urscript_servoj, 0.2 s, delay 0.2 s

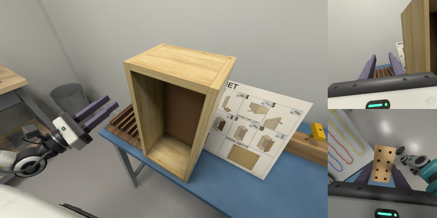R joints 81 127 -49 120 -67 115 -34, 149 -514 270, 1 0 -100, -56 83 0, 60. L joints 61 102 -112 132 -100 -53 161, 420 324 214, 92 -35 18, -36 -93 0, 44. Torso joints 396. Base. Camera 148 27 503, 70 24 -67, 33 -94 0
servoj([1.4141, 2.2144, -0.8553, 2.0979, -1.1630, 2.0110, -0.5871]) # right
rq_move(136) # right
servoj([1.0637, 1.7886, -1.9555, 2.3015, -1.7388, -0.9328, 2.8057]) # left
rq_move(168) # left
set_torso([0.396])
set_base([0.000, 0.000, 0.0000])

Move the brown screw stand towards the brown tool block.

servoj([1.4162, 2.2212, -0.8522, 2.0964, -1.1588, 2.0178, -0.5925]) # right
rq_move(156) # right
servoj([1.0616, 1.7942, -1.9577, 2.3053, -1.7468, -0.9386, 2.8079]) # left
set_base([0.052, 0.000, 0.0014])
